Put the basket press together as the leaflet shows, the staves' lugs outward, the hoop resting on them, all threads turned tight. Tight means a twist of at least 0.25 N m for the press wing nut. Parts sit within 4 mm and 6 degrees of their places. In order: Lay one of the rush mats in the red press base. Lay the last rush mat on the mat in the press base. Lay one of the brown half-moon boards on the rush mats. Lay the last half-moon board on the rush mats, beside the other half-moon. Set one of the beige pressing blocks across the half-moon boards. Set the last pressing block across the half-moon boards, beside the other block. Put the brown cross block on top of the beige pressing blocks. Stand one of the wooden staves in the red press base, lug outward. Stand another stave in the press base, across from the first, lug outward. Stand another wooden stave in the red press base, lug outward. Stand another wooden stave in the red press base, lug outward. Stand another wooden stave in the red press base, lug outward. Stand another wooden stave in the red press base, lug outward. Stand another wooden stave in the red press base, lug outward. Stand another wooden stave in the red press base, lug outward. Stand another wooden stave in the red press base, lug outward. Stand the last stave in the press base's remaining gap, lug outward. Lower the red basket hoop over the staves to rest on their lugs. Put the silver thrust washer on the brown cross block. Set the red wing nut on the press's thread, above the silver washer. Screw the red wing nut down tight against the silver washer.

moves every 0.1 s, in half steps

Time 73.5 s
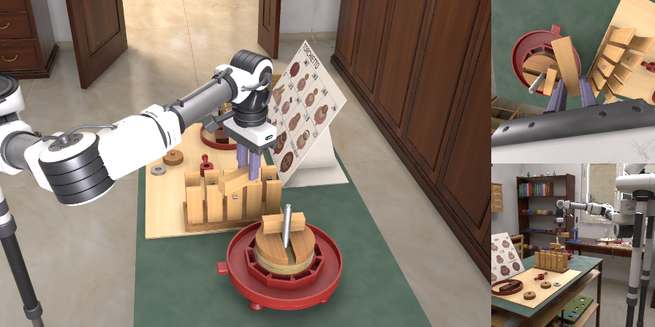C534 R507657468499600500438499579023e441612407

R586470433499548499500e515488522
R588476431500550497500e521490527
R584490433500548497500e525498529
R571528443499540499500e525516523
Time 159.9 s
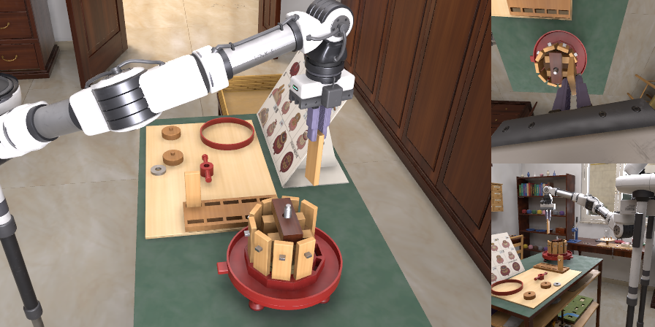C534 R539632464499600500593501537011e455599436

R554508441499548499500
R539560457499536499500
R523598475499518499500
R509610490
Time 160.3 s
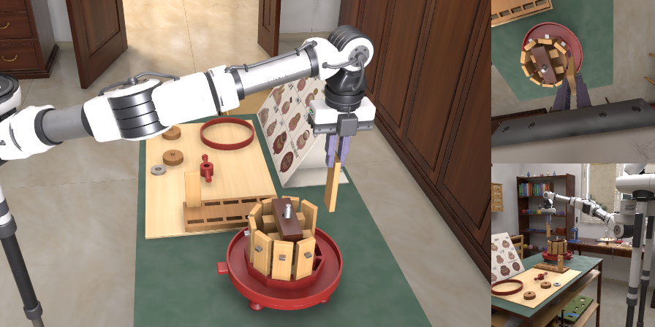C534 R546645456499600500599501516011e460605440

R500610500500500500500e497538453
R497606503e497534465
R499586501
R500564500
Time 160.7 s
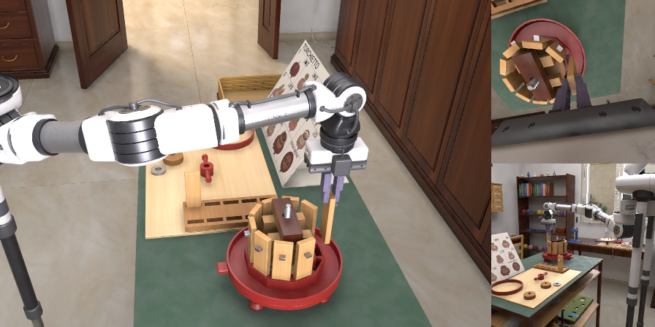C534 R546664457499600500599501516011e459613432

R501532501
R500510500
hold
hold
R490504499
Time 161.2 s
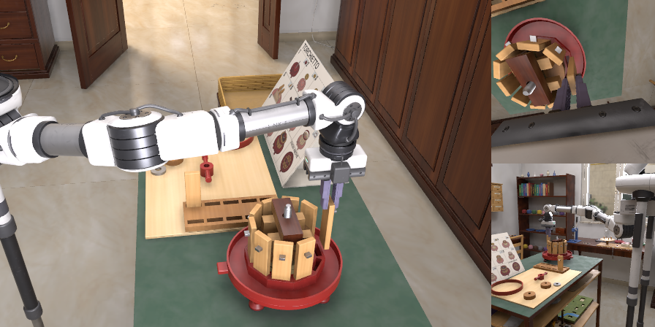C534 R546668457499600500599501516011e459615431

R480510498
R481514497
R490518499
R497520500
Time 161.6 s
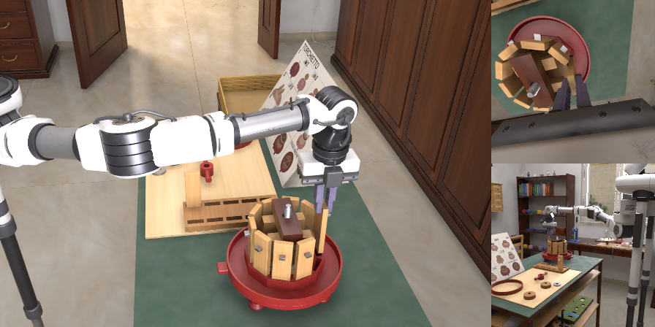C534 R543671456499600500599501516011e457616427

R500522500
R499526499
R500530500
R500526500
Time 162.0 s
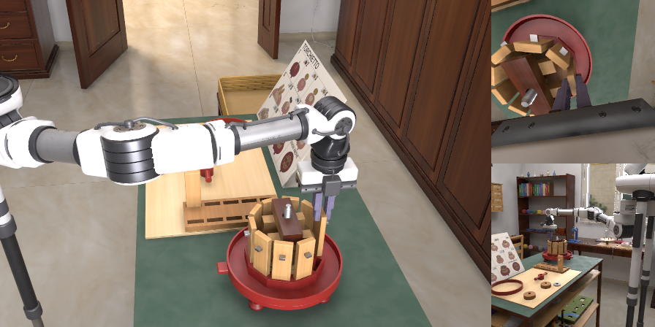C534 R543675456499600500599501516011e457619426

R500518500
R500508500
hold
R500502500
hold
R500502500500500500513
hold
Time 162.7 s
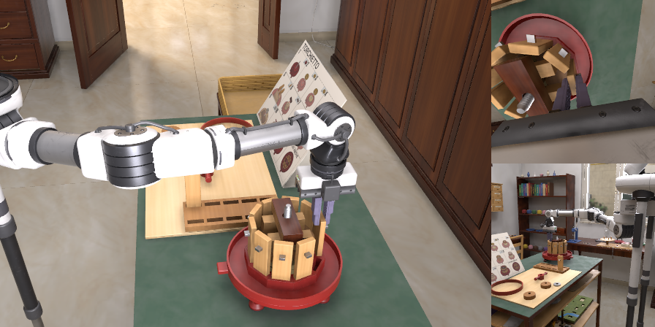C534 R543678456499600500599501516011e457620425

hold
hold
hold
hold
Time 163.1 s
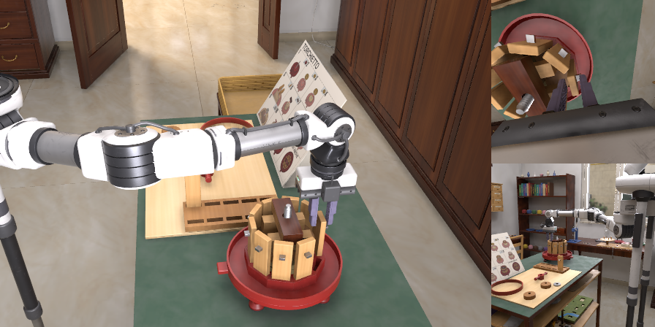C534 R543679456499600500599501516024e457620425

R500496500
R500480500e499484504
R499458501500498500500e497474506
R489436509500494500500e494466503
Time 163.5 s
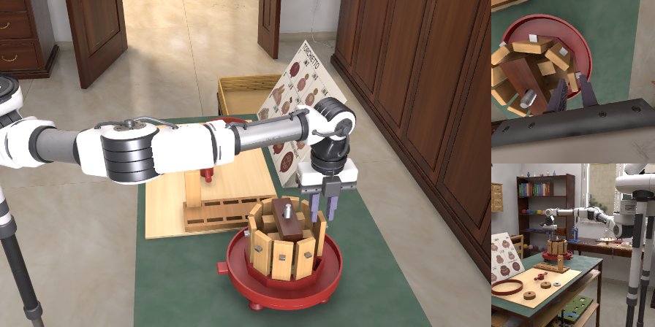C534 R543674456499600500599501516024e457617426

R475428518500484500504e484460494
R448452539500468500500e476466476
R423484557500452500500e469476460
R411508567500444500500e468488457
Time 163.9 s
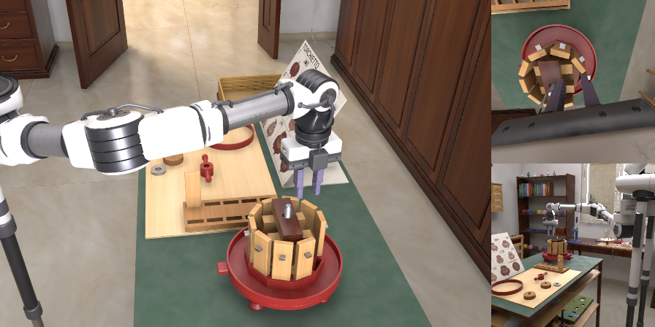C534 R533665464500600499593500537028e452610421

R408516568501442501500e475494466
R408520568500444503500e481498474
R411520567500444503500e485500481
R409520569501442501500e491504486
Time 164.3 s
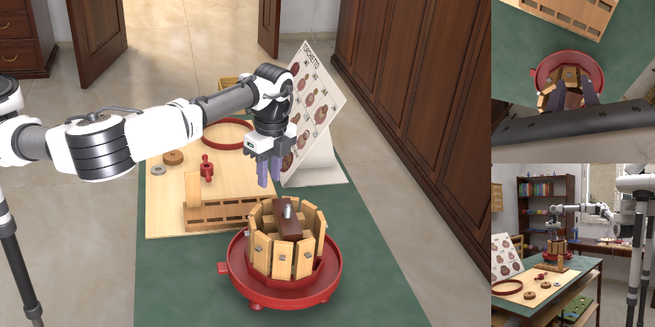C534 R514668477500600499570500571028e448609415

R408520568501442501500e494506489
R408520568501444501500e500510494
R409520569500444503500e506510503
R409520569500442503500e510508509
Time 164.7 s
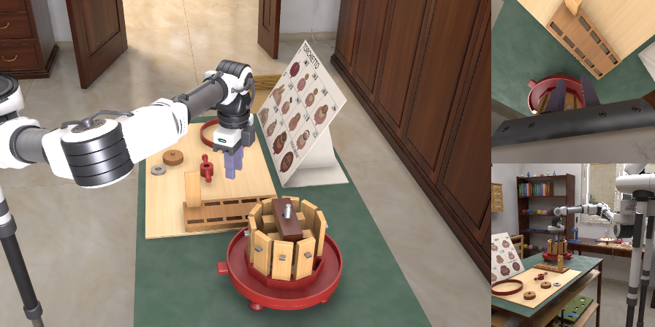C534 R495672491500600499536500593028e447610414

R409520569501442501500e513508512
R412520566501446501500
R418522560500450500500
R438526546500462500500
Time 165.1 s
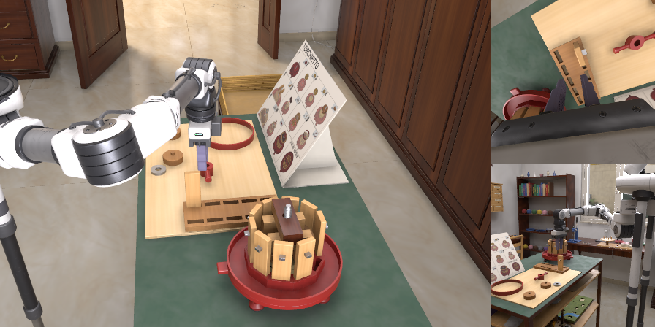C534 R477676505501600499497501600028e451612418

R462526530500476503500
R482516513500488503500
R494506503
hold
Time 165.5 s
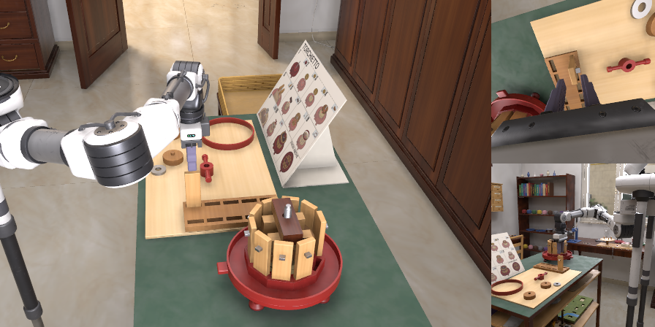C534 R471680509500600499485501599028e453614420

hold
R503518500503502500500
R503536500504502498500e500514494
R501542499
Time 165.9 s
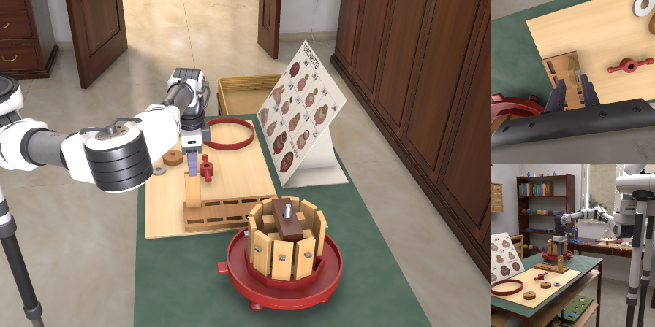C534 R472684509500600501486499599028e453616419

R501536499
R500524500
hold
hold
R500498500500500500472
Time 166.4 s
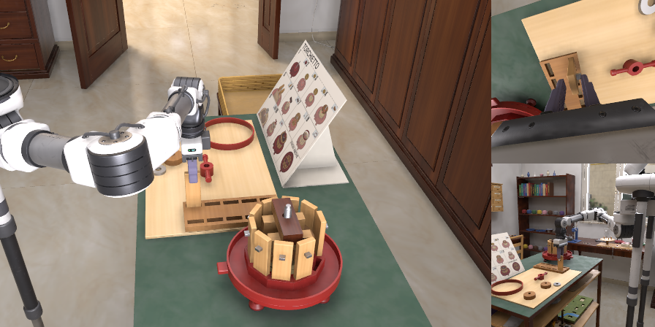C534 R472688508500600501486499599028e453619419

hold
hold
hold
hold
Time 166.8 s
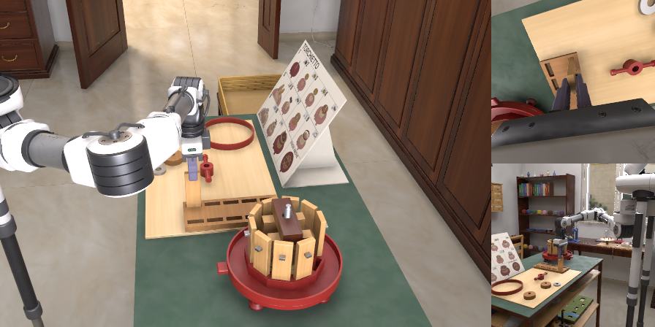C534 R472688508500600501486499599012e453619419

hold
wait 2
R500480500
R500458500
R500430500e489464498
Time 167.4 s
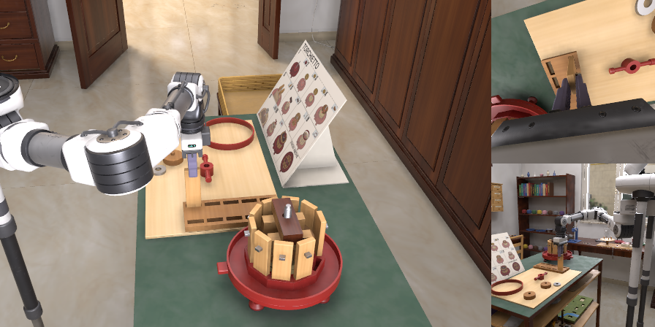C534 R472684508500600501486499599011e453617419

R503412497500502500500e486456501
R515402489500512500500e480452495
R529406475500524500500e476456491
R548420457500542500500e474466484
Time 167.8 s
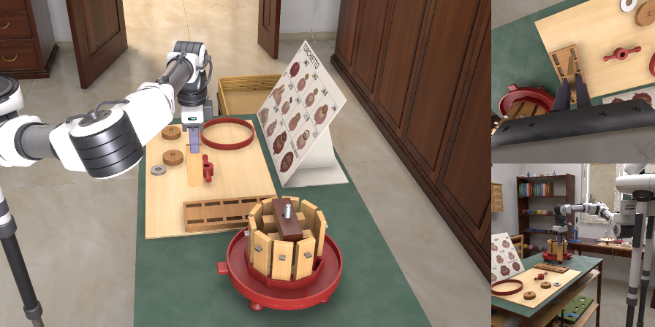C534 R475665506501600501494499600011e449607418

R564436442500556500500e482496478
R574450435500562500500e485502481
R578458430497566500500
R579458429497568500500
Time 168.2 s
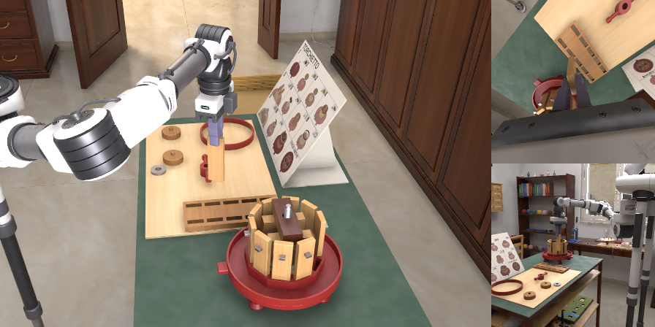C534 R489653493500600501537499593011e445606414

R578458430499568499500
R576460429499568499500
R578460427499568499500e493474507
R579458429500568500500e498474514
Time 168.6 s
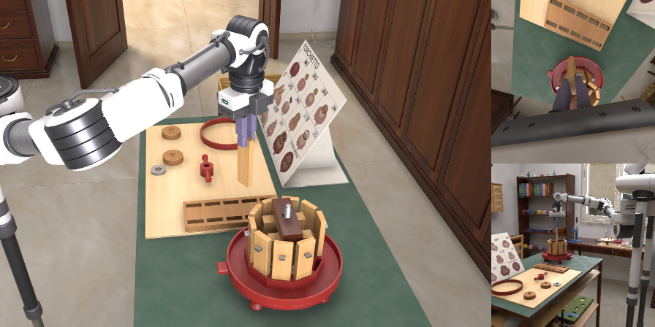C534 R505645478500600500577500564011e443601414

R578458430500566500500e504476522
R578458430499566499500
R578458430499568499500
R578458430499568499500
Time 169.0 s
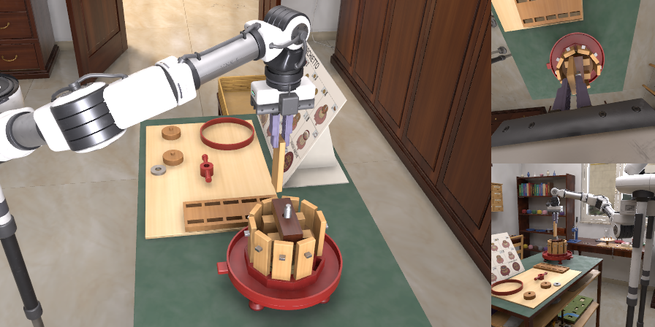C534 R522636464499600500598501520011e445597420

R576460429499566499500
R578470430499566499500
R575482433499564499500
R562522448499552499500e538520554
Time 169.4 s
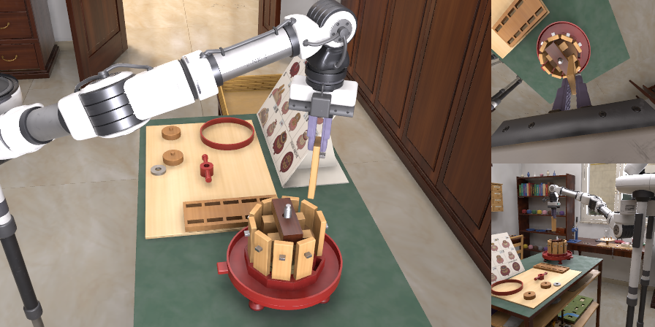C534 R537629449499600500596502472011e453599432

R545566463499538499500e523532519
R526598478499520499500e509542478
R511610491e497544456
R501612499e492542452
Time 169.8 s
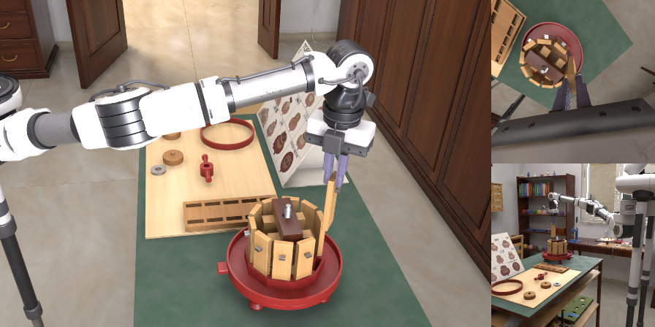C534 R544647444499600500589501455011e456606431

R499608501500500500500e496544461
R499590501e496536472
R501566501
R500536500
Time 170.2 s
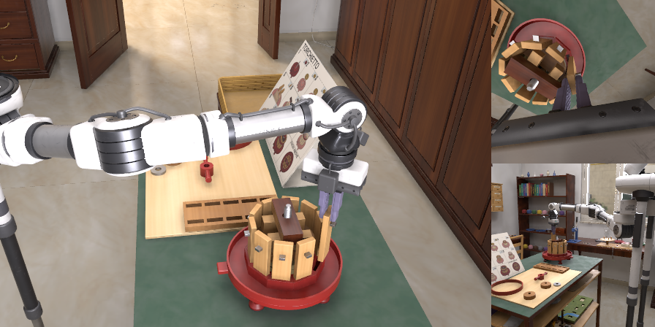C534 R543666444499600499589501455011e455614425

R500514500
hold
hold
R492504506
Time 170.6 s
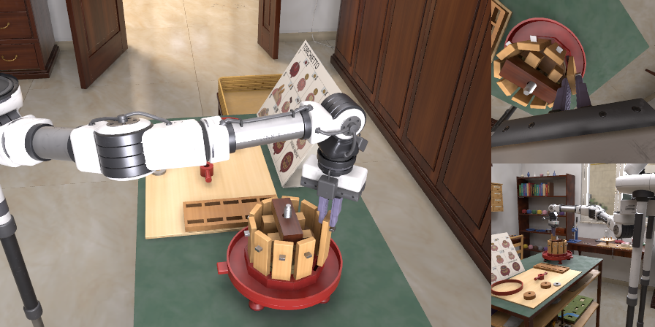C534 R543668444499600499589501455011e456615424

R485510508
R485516505
R492518503
R496520502
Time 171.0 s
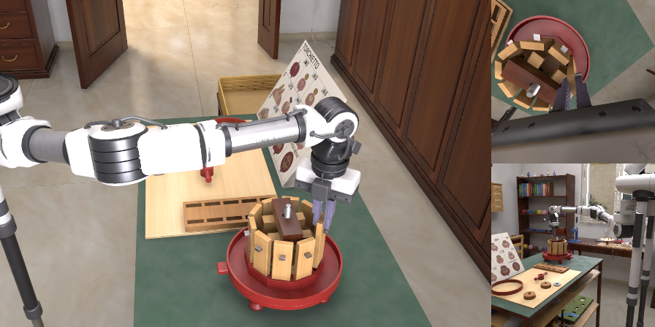C534 R541671445499600499589500455011e454615421

R499522501
R500526500
R500530500
R500526500
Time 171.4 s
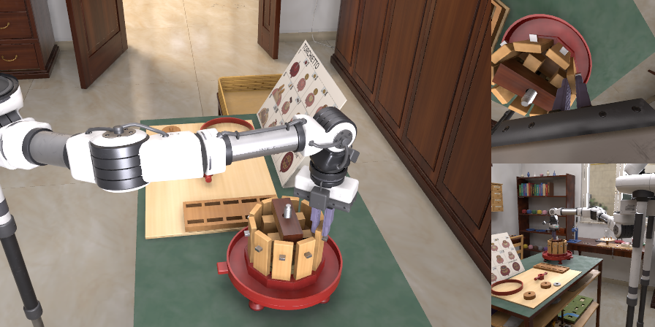C534 R541676445499600499589501455011e454618420

R500518500
R500508500
hold
hold
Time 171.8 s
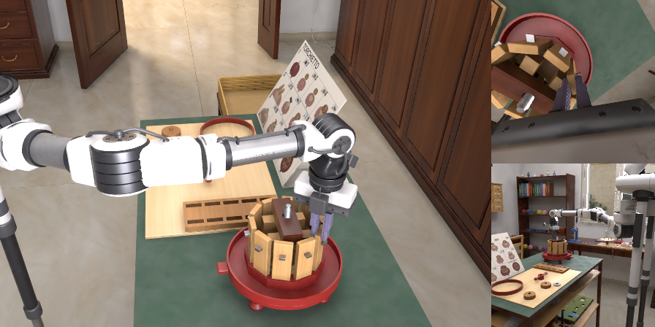C534 R541678445499600499589501455011e454619420

R500502500500500500513
hold
hold
hold
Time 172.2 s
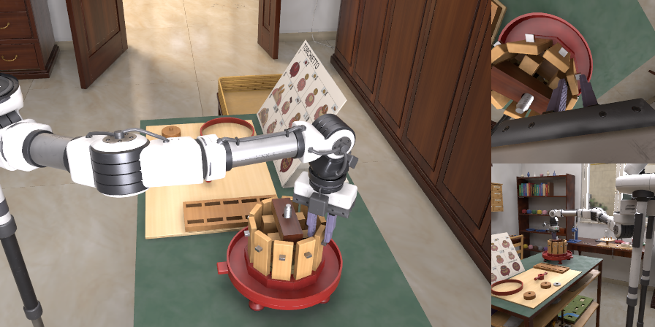C534 R541678445499600499589501455024e454619420

R500488500e503488506
R500468500e499476507
R500442503
R499418504500498500500
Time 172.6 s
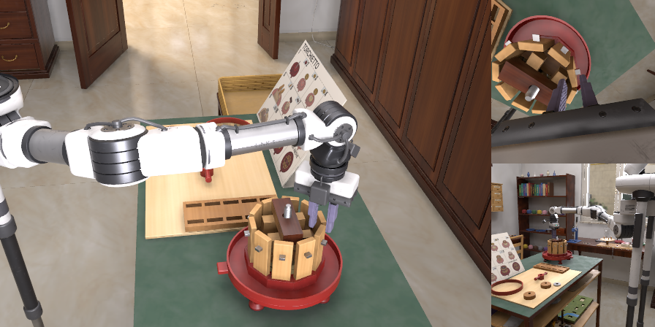C534 R541670445499600499589500455024e454615421

R488422527500484500496
R473450562500462500500
R460486588499444501500e493482499
R456512598499438501500e497490500
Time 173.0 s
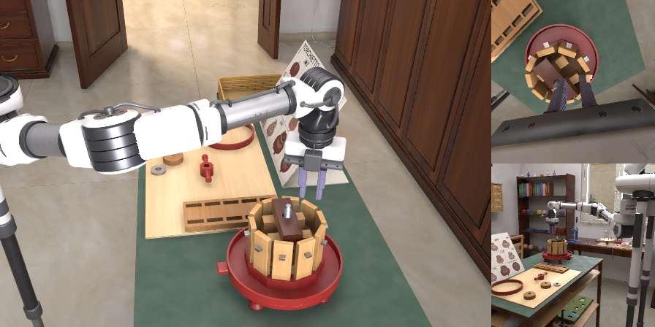C534 R535661459500600499599500483020e452610422

R455524602500438500500e503500503
R455530602501438501500e507510507
R455528602501438501500e512512514
R456528601501438501500e515512519
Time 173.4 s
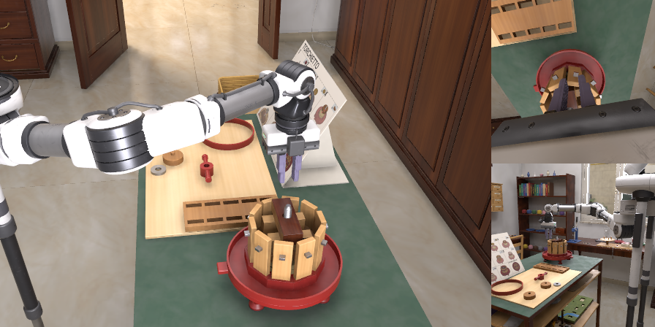C534 R525667480500600499596500528020e454611423

R456528601501438501500e519512526
R456528601500440500500
R455528602500440500500
R456528601501438501500
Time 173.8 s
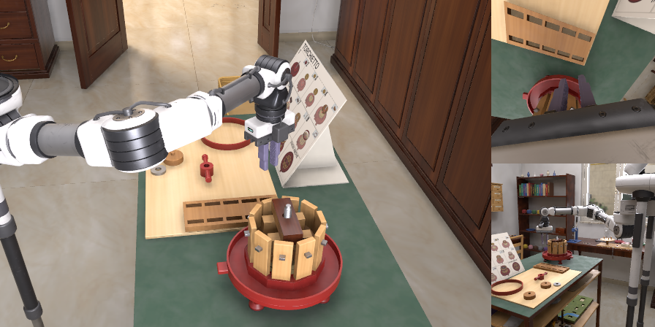C534 R516673501500600499574500567020e458614429

R456528601501438501500e524516544
R456528601500438500500e525512553
R455526600500438500500e523514554
R455528600500438500500e524520560
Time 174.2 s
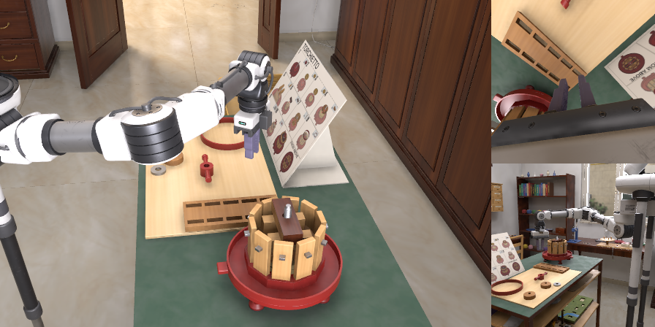C534 R506679522500600499537500593020e463617440

R457528599500440500500e522522564
R456528601500440500500e521522571
R456526601500438500500e519520577
R456528601500438500500e515520579
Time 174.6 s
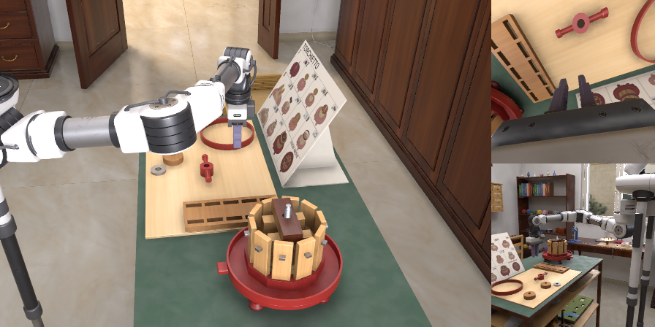C534 R497685543500600499493501600020e468622455

R456528601501438501500e510522577
R455528600501438501500e506520582
R457528599500440500500
R457526599500440497500
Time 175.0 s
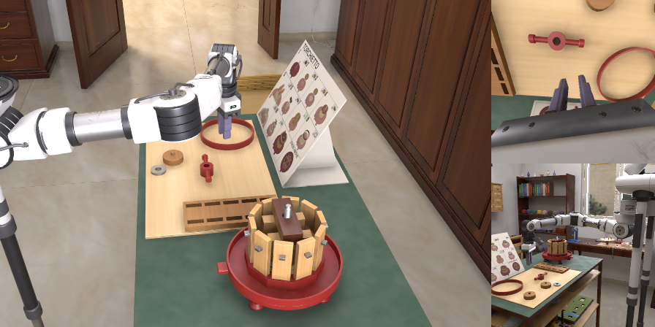C534 R488691564500600500450500587020e469626473

R456528601500438500500
R456526601500438500500e485522593
R456528601500438500500e478516594
R456526601501438499500e473516595
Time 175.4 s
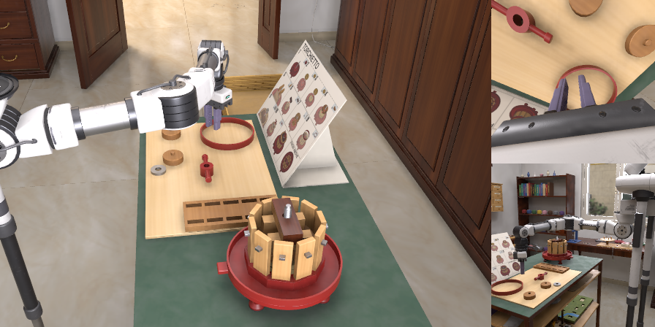C534 R479697585499600499417500556020e466631493

R456528598501440499500e467520595
R459530595501442499500
R466530578501452499500
R477530555501466499500
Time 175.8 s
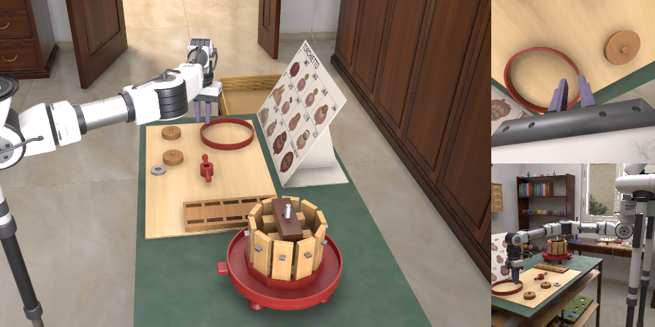C534 R470703603499600499402500521020e459636512

R489524530500482500500
R495512512500492500500
R499502501
hold
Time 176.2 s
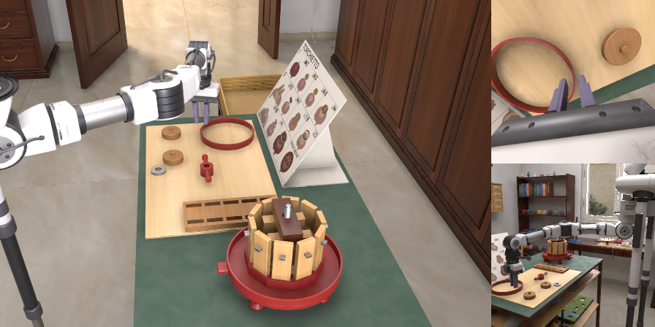C534 R469705605499600499401499515020e456638516

hold
R500516500
R499530499
R499538499
